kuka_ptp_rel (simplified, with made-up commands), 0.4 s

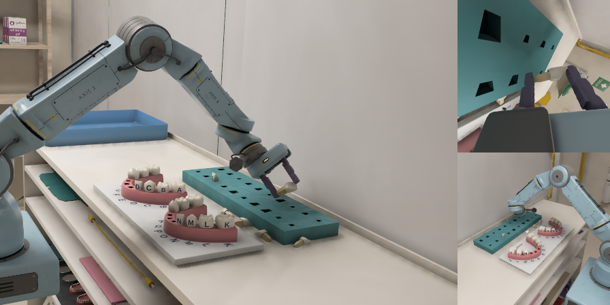R joints 10 46 15 89 -94 69 -8, 676 -144 73, 22 -71 -67, 54 -48 69, 47. Torso joints 495. Base. Camera -87 -1200 471, 50 84 -23, 87 -50 6

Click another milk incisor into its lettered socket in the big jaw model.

PTP_REL {A1 1.75, A2 -0.28, A3 3.20, A4 -0.76, A5 3.16, A6 -4.57, A7 39.79}
GRIP(38.3)
